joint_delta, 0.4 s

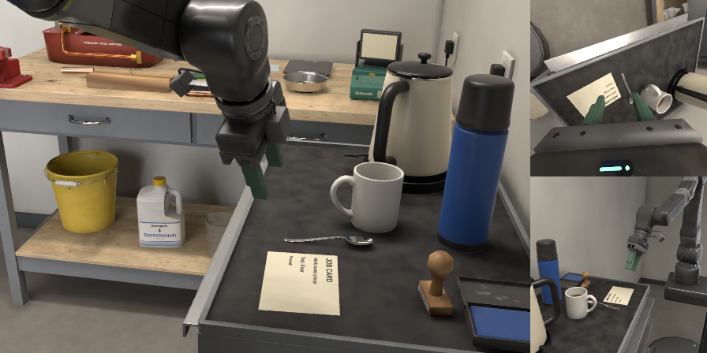R joints -72 19 92 -1 42 85, 285 462 1109, 15 41 -90, 19 88 44, 50. Torso joints 484. Camera 391 -273 1429, -13 91 -40, 99 16 2

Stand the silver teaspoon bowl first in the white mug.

R449609440308553584500
